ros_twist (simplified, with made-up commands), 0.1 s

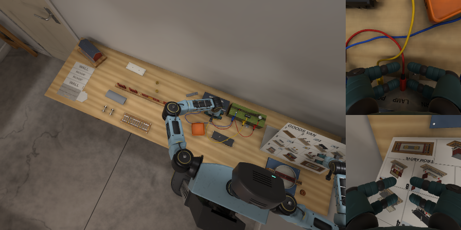R 411 -574 178, 34 -34 -88, 5 94 -34, 21, tips 19 -19 109, 19 19 109, -19 19 109, -19 -18 109. L 470 129 16, -1 -14 -99, 0 99 -14, 11, tips 19 14 109, 19 -13 108, -19 -15 109, -19 14 108. Base. Camera 46 277 1294, 23 9 -97, 39 -92 1

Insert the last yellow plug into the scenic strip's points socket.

right_twist: {linear: {x: 0.000, y: 0.000, z: 0.000}, angular: {x: 0.00, y: 0.00, z: 0.00}}
right_gripper: {position: 0.021}
right_thumb: {thumb_x: 0.000, thumb_y: 0.000, thumb_z: 0.000}
right_index: {index_x: 0.000, index_y: 0.000, index_z: 0.000}
right_middle: {middle_x: 0.000, middle_y: 0.000, middle_z: 0.000}
right_ring: {ring_x: 0.000, ring_y: 0.000, ring_z: 0.000}
left_twist: {linear: {x: 0.000, y: 0.000, z: 0.000}, angular: {x: 0.00, y: 0.00, z: 0.00}}
left_gripper: {position: 0.016}
left_thumb: {thumb_x: 0.000, thumb_y: 0.000, thumb_z: 0.000}
left_index: {index_x: 0.000, index_y: 0.000, index_z: 0.000}
left_middle: {middle_x: 0.000, middle_y: 0.000, middle_z: 0.000}
left_ring: {ring_x: 0.000, ring_y: 0.000, ring_z: 0.000}
cmd_vel: {linear: {x: 0.000, y: 0.000}, angular: {z: 0.00}}
